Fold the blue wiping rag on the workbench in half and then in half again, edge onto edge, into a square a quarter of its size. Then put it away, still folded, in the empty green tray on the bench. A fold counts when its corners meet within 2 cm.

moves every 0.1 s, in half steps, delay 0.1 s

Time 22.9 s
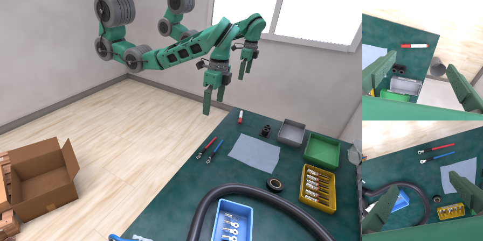C535 R532602412500600500555500583104e459575461 L588611510500600500555500583104e516579564

hold
B504503494
B515510479
B529518462
B538524451
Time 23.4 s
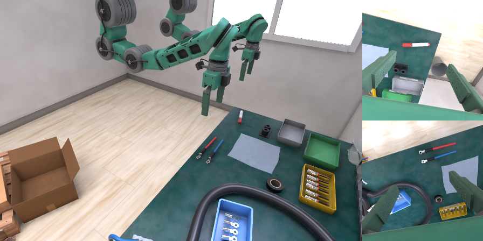C535 R532602409500600500560500580104e462575462 L592611504500600500560500580104e525579561

B537523453
B527517465
B513508483
hold
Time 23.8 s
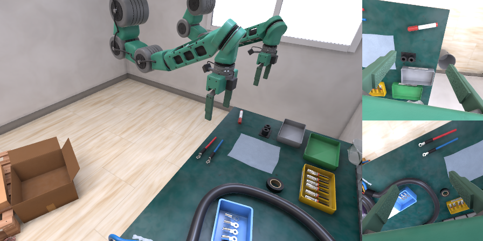C535 R535602402500600500567500574104e470575462 L605611490500600500568500574104e542579554

hold
hold
hold
hold
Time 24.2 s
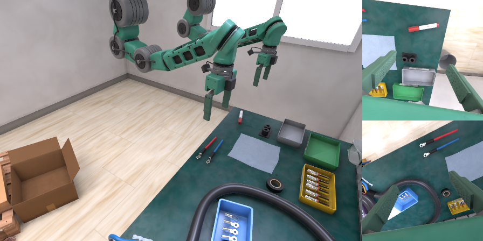C535 R534602403500600500567500574104e469575462 L604611491500600500567500574104e541579555

hold
R516500502500490500460 L500500486500508500460
R535502504500480500460e510496495 L500502468500516500460e514508480
R555508508500470500460e529500489 L501506450500526500460e512506483
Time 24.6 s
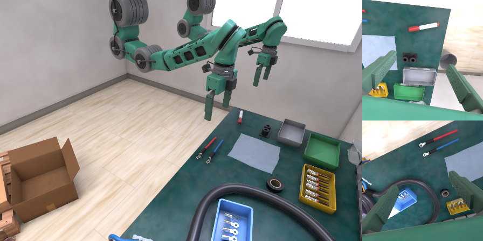C535 R537602403500600500562500578104e471574461 L604611488500600500571500570104e543579553

R561514509500464500500 L500510442500530500500
R566520511500460500461 L499514440500534500500
R563526509500458500500e531496491 L501520439500534500461
R561534509500458498500 L499526440498534500500
